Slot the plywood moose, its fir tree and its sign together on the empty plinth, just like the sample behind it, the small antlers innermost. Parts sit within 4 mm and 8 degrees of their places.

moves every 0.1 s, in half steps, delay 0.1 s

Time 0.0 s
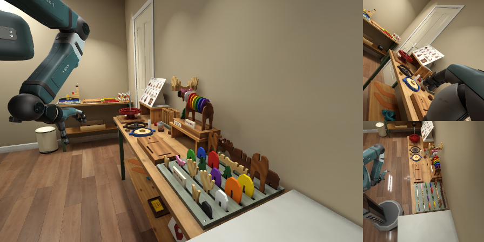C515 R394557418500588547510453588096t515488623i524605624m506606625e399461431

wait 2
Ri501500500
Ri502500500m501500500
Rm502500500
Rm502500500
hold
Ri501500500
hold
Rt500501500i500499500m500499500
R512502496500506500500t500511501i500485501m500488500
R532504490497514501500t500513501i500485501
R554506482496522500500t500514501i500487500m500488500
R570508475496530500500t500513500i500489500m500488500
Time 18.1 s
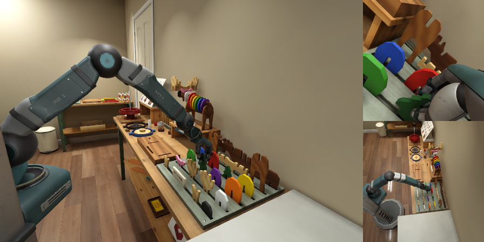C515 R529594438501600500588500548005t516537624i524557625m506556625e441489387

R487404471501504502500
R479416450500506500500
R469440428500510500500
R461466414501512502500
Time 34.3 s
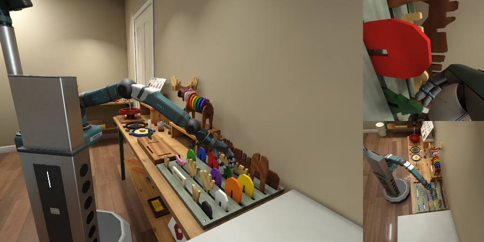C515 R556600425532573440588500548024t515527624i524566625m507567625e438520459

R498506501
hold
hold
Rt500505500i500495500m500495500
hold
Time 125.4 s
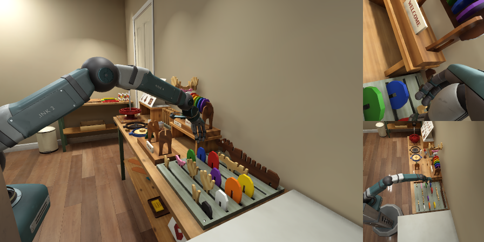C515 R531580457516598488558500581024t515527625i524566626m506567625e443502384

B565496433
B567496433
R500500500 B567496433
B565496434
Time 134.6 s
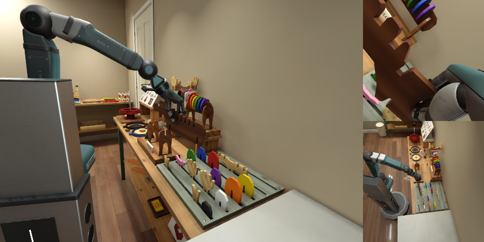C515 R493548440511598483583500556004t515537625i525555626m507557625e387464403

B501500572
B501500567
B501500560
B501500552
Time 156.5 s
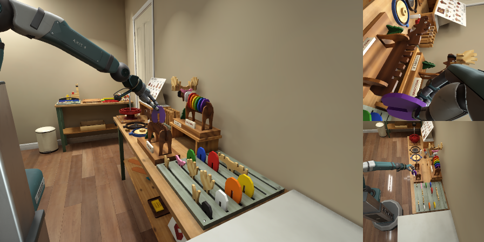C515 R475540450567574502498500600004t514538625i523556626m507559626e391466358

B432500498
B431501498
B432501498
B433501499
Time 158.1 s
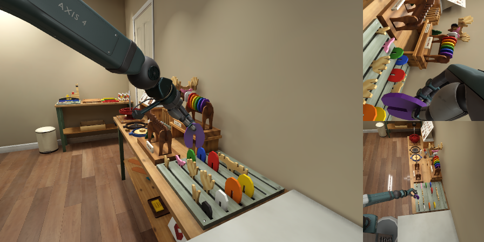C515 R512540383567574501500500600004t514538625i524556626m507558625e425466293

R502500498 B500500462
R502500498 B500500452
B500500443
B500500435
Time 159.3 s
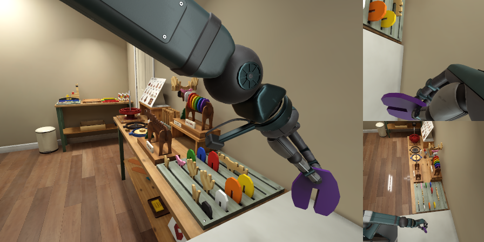C515 R562540311556574463555500583004t514538625i524556626m506558625e440466284

R499500503 B500500452
B500500461
Rt504514495 B500500472
B500500484
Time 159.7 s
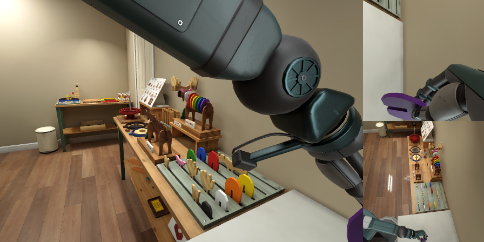C515 R567540294552574456565500576004t514538625i524556626m506558625e442466282

R499500503
hold
R500500500
hold
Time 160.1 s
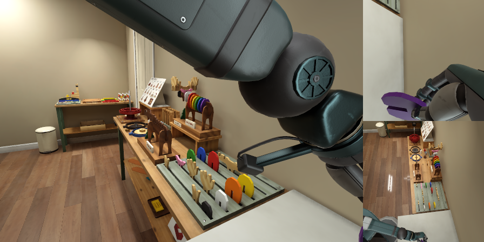C515 R567541293551574456566499576004t515538625i524556626m506558625e442466281

hold
R487500525500496500500
R474500549500490500500
R462498571500484500500
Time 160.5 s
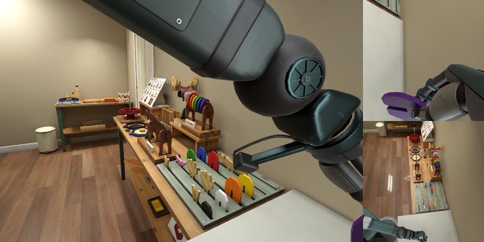C515 R565540298553574458563499578004t515538625i524556626m506558625e440466282

R456498584500482500500
R453498591500480500500
R452500594501480502500
R454500595503480501500
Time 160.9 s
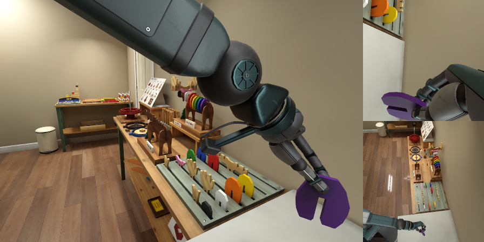C515 R555540317558574466551499586004t515538625i524556626m506558625e435465283

R452498596503478501500
R452498596501478502500
R450500597501478502500
R452500596502478499500
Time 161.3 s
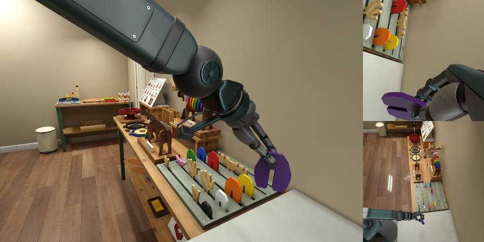C515 R545540337563574477536499593004t515538625i524556626m506558625e432465284

R452498596502478499500
R449498596501478502500
R450500597501478502500
R452500596501478502500
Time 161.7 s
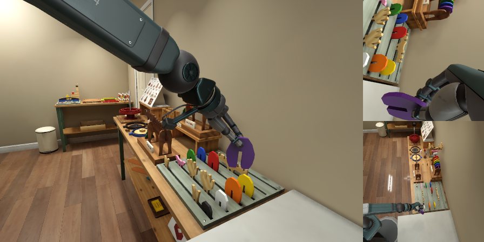C515 R535540357566574488520498598004t515538625i524556626m506558625e432465286

R452498596501480502500
R449498596503480501500
R449500596502480499500
R451498595502480499500
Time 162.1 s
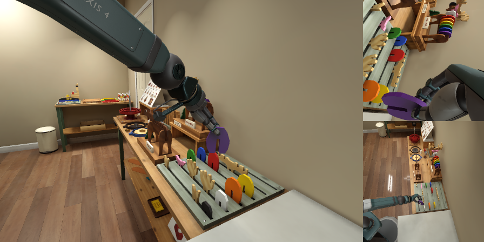C515 R525539378567574498505498600004t515538625i524556626m506558625e434466291

R452498596501480502500
R450498597501482502500
R449500596501482502500
R450500593503482501500
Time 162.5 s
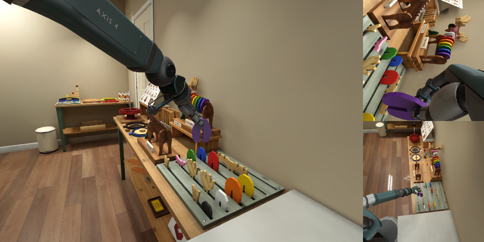C515 R515539399566575507492498600004t515538625i524556626m506558625e437468299

R451498595503484501500
R451498595501484502500
R451500595500484500500
R450498593502484499500
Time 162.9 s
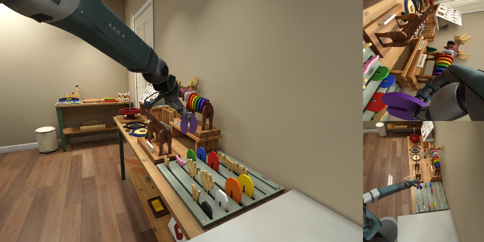C515 R505539419564575515480497598004t515538625i524556626m506558625e439471309

R450498593503486501500
R451498595503486501500
R451500595500486500500t503513496i498491497
R450498593501488502500
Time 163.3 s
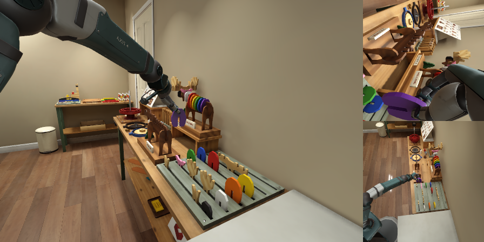C515 R495538440562575522470497595004t515538625i524556626m506558625e441478322

R450498593503488501500
R451498592502488499500
R451500592502488499500
R452498594503490501500
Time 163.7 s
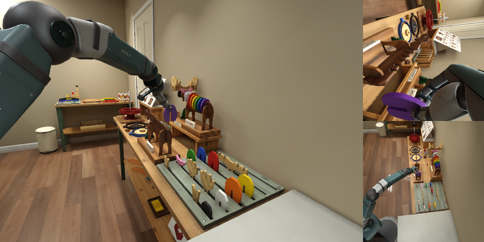C515 R484538460559575528462496592004t515538625i524556626m506558625e441489336

R453498591503490501500
R457498581503492501500
R466496566503494501500
R480496539502496499500
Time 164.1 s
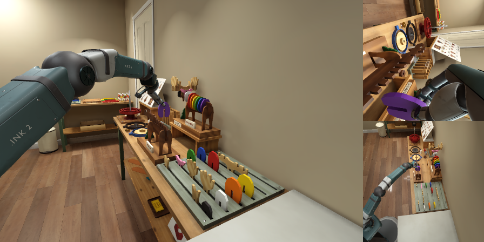C515 R475538478557576531456496590004t515538625i524556626m506558625e440507351

hold
hold
hold
R502520499504500500500
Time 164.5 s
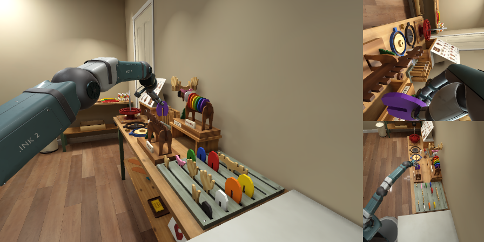C515 R475538479557575532456495589004t515538625i524556626m506558625e440510353

R504540495507502500500
R505544492
R504540495504500500500
R502526499
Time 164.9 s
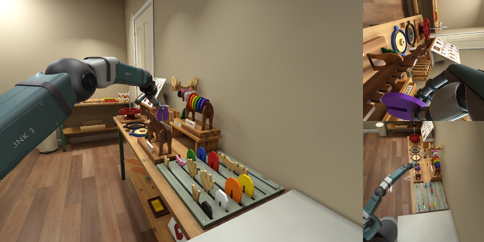C515 R475547479558574535456492590004t515538625i524556626m506558625e440505350

R499508498500500500500
hold
R500500500
hold
R500504500
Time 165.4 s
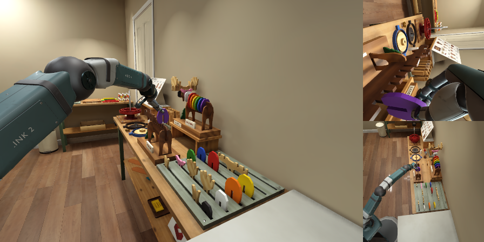C515 R475548479558574535456492590004t515538625i524556626m506558625e440505350

R499510498
R499514498
R500514500
R500514500
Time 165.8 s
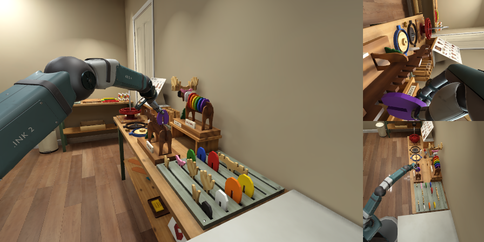C515 R475550478558574535456492590004t515538625i524556626m506558625e440505350

R500516500
R500520500
R500524500
R500524500
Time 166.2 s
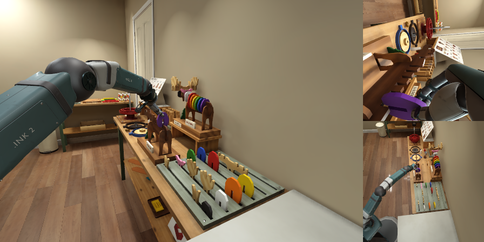C515 R475554478558574535456492590004t515538625i524556626m506558625e440505350

R501520497
R501514497
R501512502
hold
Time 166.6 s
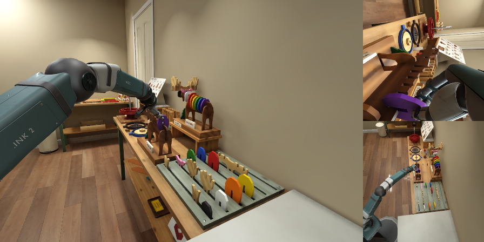C515 R475558478558574535456492590004t515538625i524556626m506558625e440506350

hold
R500498500
hold
R500506500
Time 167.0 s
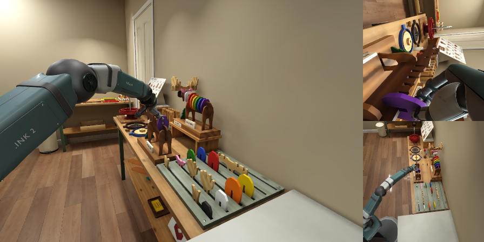C515 R475558478558574535456492590004t515538625i524556626m506558625e440506350

R500516500
R500522500
R500520500
R500516500
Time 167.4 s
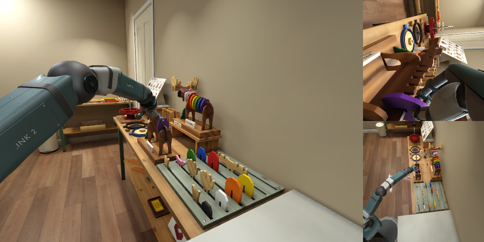C515 R475562478558574535456492590004t515538625i524556626m506558625e440507351

R500514500
R500510500t502507498i499496498m500497499
Rt500499500i500499500m500499500
Rt500498500i500502500m500502500
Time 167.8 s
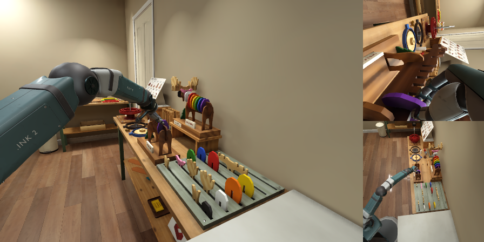C515 R475564478558574535456492590006t515537625i525557626m507558626e440508351

Rt500496500i500504500m500504500
Rt500494499i500509500m500507499
Rt500495499i499505499m500504500
Rt500498499i499502499m500499500
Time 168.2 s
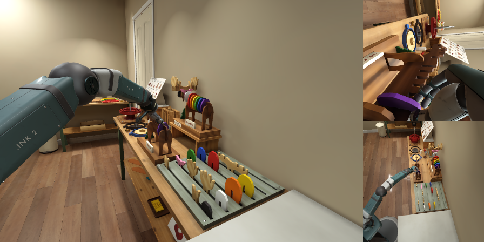C515 R475564478558574535456492590017t515531625i524563626m507564625e440508351

Rm500498500
Ri500499500
hold
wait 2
R497488499501500502500t500496500i500504500m500504500
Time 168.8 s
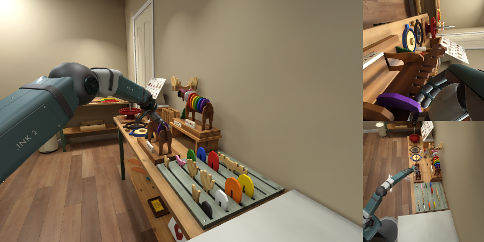C515 R475564478558574535456492590016t515531624i524562625m507562625e440508351

R497466499
R484456493501504509500
R461464487501510521500
R444482483502514529500
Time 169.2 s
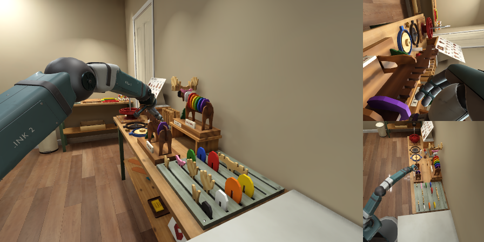C515 R471557477553578534460488591023t515528624i524566625m507566625e438503349

R438496480501514532500
R440506479501516532500
R437512478500516533500
R435516479500516533500
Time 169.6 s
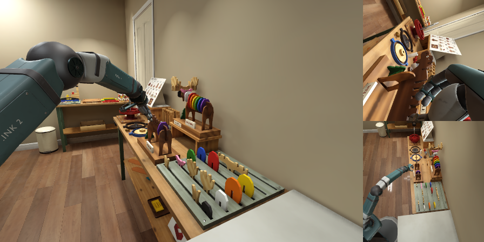C515 R457558472536589529476479595023t515527624i524566625m507566625e434497345

R435518479500516533500
R435518479500516533500
R435518479499516532500
R435518479499516532500
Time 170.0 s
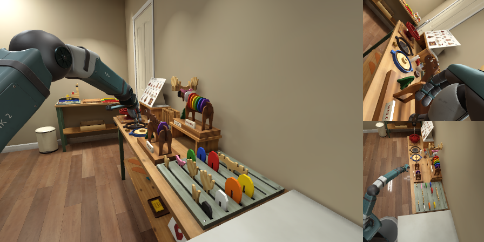C515 R442562468516595526493475597023t515527624i524566625m507566625e430493342

R434520478499516532500
R434518478497518533500
R434518478497518533500
R432520479496518531500
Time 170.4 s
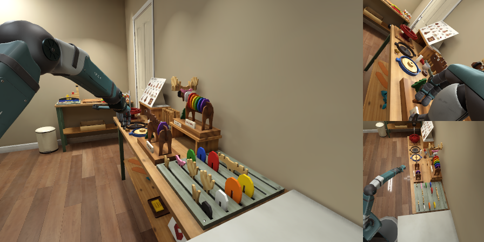C515 R427566463496597524512477597023t515527624i524566625m507566625e426490340

R432520479496518531500
R432520479496518531500
R433522476494518532500
R431522477493518530500
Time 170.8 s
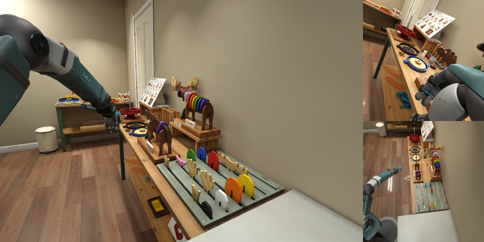C515 R412571458476594522530485594023t515527624i524566625m507566625e421488338

R431520477493518530500
R437518478494516528500
R443516481494514525500
R461512487495510518500
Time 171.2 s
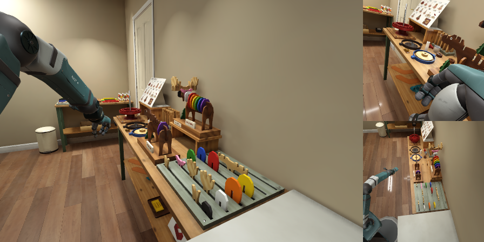C515 R398575453459588522543497590023t515527624i524566625m507566625e417487337

R481506493
hold
R500500500500500500500
hold
B500500497
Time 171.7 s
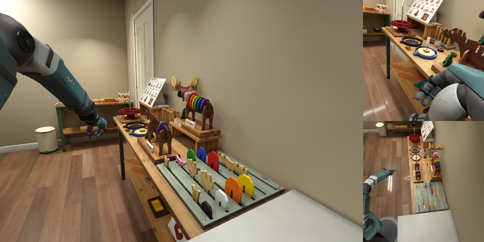C515 R395575452457587522545500589023t515527624i524566625m507566625e416487337

R500500500 B501500489
B503500478
R503500501 B505500467
B506500457
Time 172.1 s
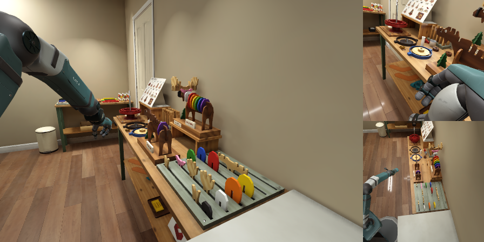C515 R407575454458587524550500587023t515527624i524566625m507566625e421487338

R503500500 B507500447
B509500439
B510499432
B510499427
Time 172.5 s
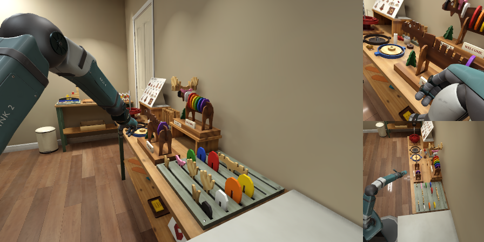C515 R443576457463587532565500576023t515527624i524566625m507566625e436488340

R501498499 B510499424
B511499423
B511499423
B511499425
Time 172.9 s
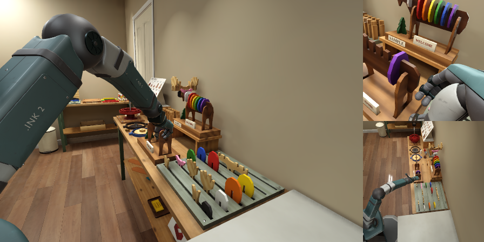C515 R489575450472587539581500559023t515527624i524566625m507566625e455487339

B510499429
B509499433
B508499440
B507499448
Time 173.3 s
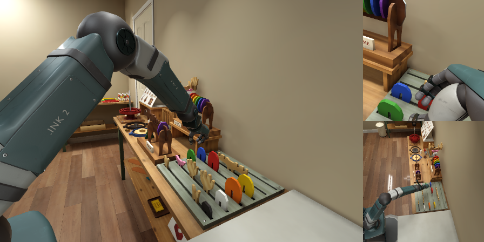C515 R527575436480587544591500541023t515527624i524566625m507566625e471487334

R500500500 B506500458
B505500468
R498500499 B503500478
R498500500 B501500489
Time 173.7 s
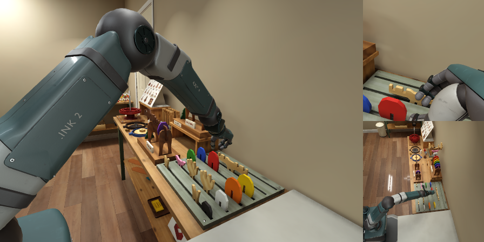C515 R545576426485587546595500531023t515527624i524566625m507566625e478487330

R498498502
hold
hold
hold
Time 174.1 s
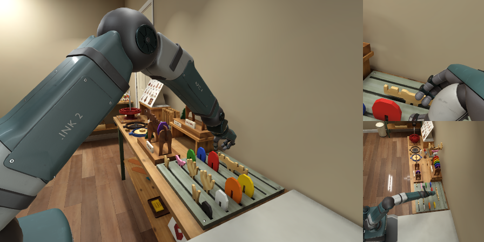C515 R546575426485587546595500531023t515527624i524566625m507566625e478488330

R492502527500496500500
R483504558500492500500
R476508583500490500500
R472508596500488500500
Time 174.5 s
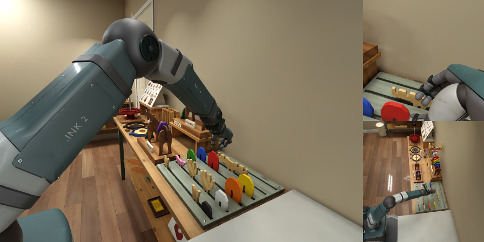C515 R542576436482587545593500536023t515527624i524566625m507566625e479493336

R469510602502488500500
R469512604502488500500
R469518602502488498500
R471528594502490498500
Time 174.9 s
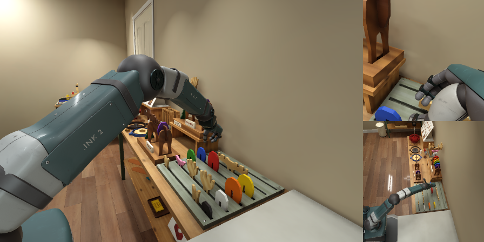C515 R536579459478587543590500544023t515527624i524566625m507566625e479507348

R479542569502494500500
R489548541502496500500
R494530519
R499510506
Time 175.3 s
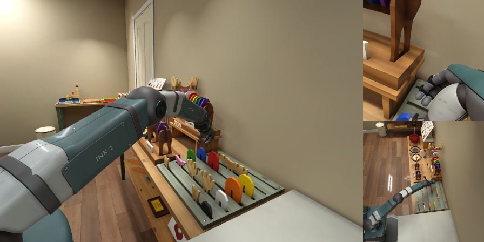C515 R532588469477587543588500547023t515527624i524566625m507566625e480521355

hold
R500500498
hold
R500502498
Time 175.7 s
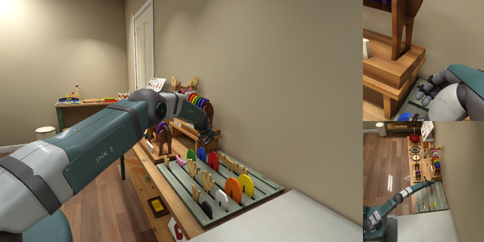C515 R532588469477587543588500547023t515527624i524566625m507566625e480521355

R500520498
R500540498
R500546500
R500540500
